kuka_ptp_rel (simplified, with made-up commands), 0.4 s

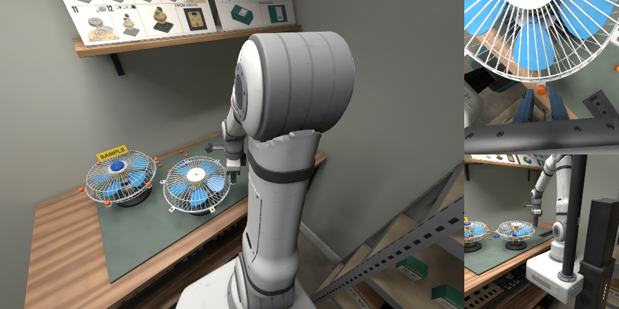R joints 18 6 131 0 44 100, 402 -109 170, 0 0 -100, 88 -47 0, 23. Torso joints 519. Base. Camera -3 111 707, 66 -35 -67, -47 -88 0

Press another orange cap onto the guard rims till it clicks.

PTP_REL {A1 2.52, A2 8.93, A3 -15.15, A4 -0.05, A5 6.19, A6 -12.15}
GRIP(30.2)
